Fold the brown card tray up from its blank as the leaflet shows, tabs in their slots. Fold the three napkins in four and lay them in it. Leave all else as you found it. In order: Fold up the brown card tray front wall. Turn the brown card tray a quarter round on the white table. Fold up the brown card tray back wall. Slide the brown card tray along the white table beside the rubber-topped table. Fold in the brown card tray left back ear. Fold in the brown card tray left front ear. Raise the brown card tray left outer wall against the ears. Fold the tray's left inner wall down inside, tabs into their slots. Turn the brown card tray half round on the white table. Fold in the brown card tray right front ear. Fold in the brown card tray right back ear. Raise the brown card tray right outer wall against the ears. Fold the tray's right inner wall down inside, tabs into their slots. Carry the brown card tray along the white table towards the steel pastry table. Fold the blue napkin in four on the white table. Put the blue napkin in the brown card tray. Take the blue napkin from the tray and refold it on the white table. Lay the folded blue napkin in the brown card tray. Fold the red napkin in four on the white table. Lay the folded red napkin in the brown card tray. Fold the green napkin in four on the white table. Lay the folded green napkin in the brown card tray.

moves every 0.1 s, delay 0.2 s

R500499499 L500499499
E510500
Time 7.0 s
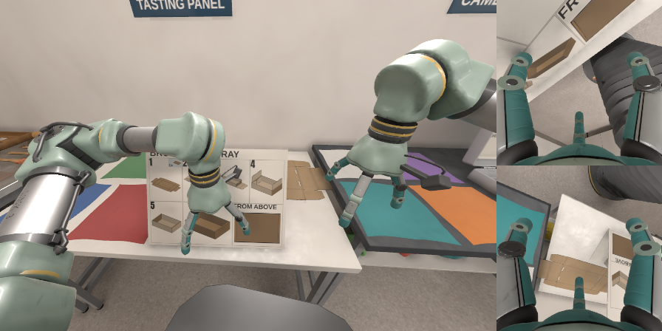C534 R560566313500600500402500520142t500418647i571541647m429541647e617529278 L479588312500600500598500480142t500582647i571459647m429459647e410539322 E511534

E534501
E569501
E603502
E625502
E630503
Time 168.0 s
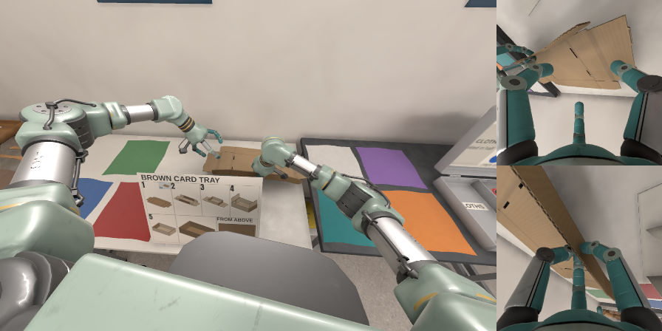C550 R514648361487594530411502454000t500493645i507506646m495502645e574595296 L463629379549587503413549504090t500559647i543475647m457475647e399553320 E512550

R513476501509501500500 Lt500501500i495503500m505503500
R513476501509501500500 Lt500490498i483510496m518510496
R512480501508501500500 Lt500496499i496502499m504502499
Lt500497500i504498500m496497500
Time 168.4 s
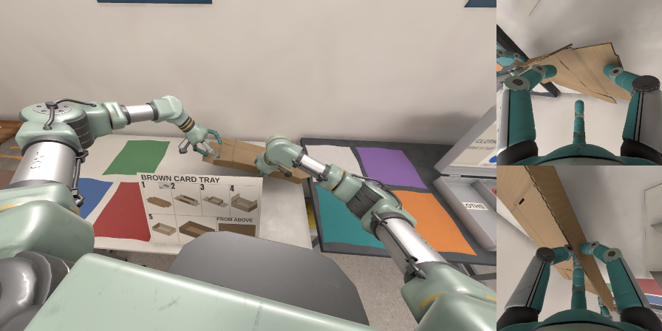C550 R516640362486591539411506455000t500493645i507506646m494501646e580594295 L463629379549587503413549504078t500549647i540477647m460477647e399553320 E512550

Lm490494502
R506497501
Ri469477470m532484470 Lt500502501i503498501
Lt500502501i503499501
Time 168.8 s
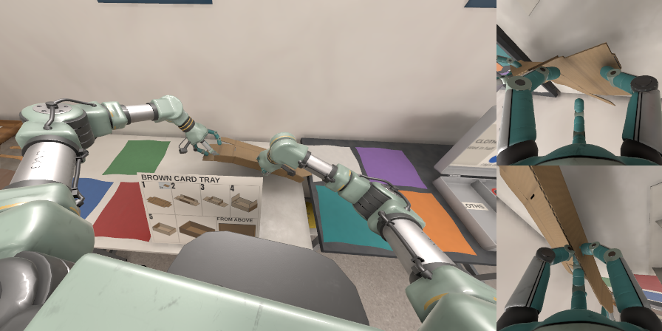C550 R518635362485588545411507455000t500494645i506507646m494501646e584594294 L463628379549587503413549504071t500544646i537479646m463478646e399553321 E512550

Lt500502501
Lt500502500i501499500
L503499498t500502500i501499500
hold
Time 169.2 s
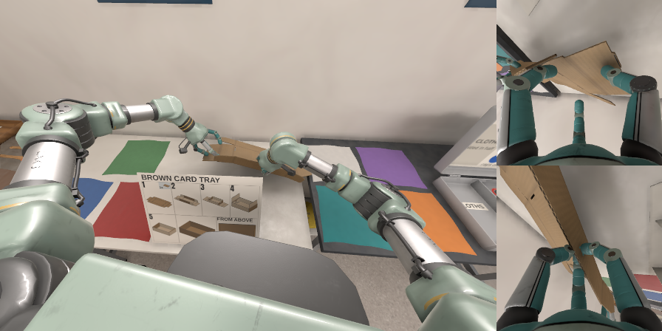C550 R518635362485588545411507456000t500494645i506507646m494501646e584593294 L463628379549587503413549504076t500545647i540477647m460477647e399553321 E512550

Ri470476471 Li500500499
hold
L502499499
hold
Li500500501
R505499502 L501498499
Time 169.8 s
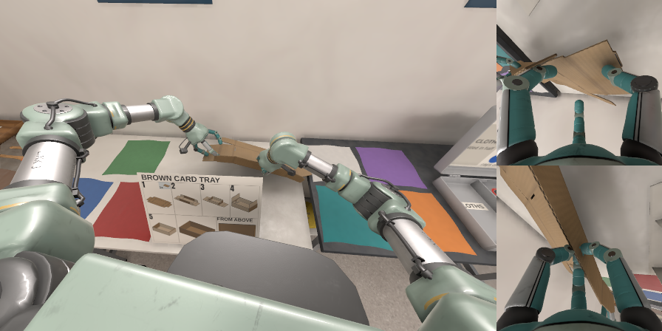C550 R518635362485588545411507455000t500494645i507507646m494501646e584593294 L463629379549587503413549504076t500547647i540477646m460477647e399553321 E512550

R500499503502501497500i470475471 L496491499499500499500
R494498504503501495500 L490484499499500498500e496494498
R490498504504501493500m532485470 L485478500498499497500t500500499
R487497503504501493500m531484471 L482476500498499497500
R488496502505501494500 L482476500498499497500t500499500
